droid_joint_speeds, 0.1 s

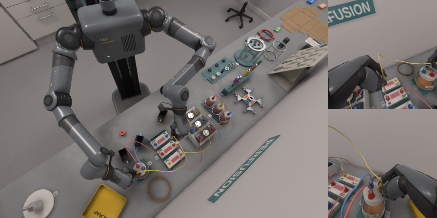R joints 51 41 -40 67 88 -48 7, 726 -146 925, -10 52 -85, 95 30 7, 0, tips 16 48 121, 25 66 127, 6 37 115, -14 43 56. L joints 60 58 -60 111 46 -66 92, 646 90 1035, 10 -36 -93, -97 -25 0, 0, tips 16 -42 122, 25 -62 125, 6 -44 120, -14 -43 57. Torso joints 665. Base. Camera 778 -64 1780, -35 20 -92, 38 92 6

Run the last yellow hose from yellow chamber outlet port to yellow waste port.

[0.00, 0.00, 0.00, 0.00, 0.00, 0.00, 0.00, 1.00, 0.000, 0.000, 0.000, 0.000, 0.000, 0.000, 0.000, 0.000, 0.000, 0.000, 0.000, 0.000, 0.00, 0.00, 0.00, 0.00, 0.00, 0.00, 0.00, 1.00, 0.000, 0.000, 0.000, 0.000, 0.000, 0.000, 0.000, 0.000, 0.000, 0.000, 0.000, 0.000, 0.000, 0.000, 0.000, 0.00]
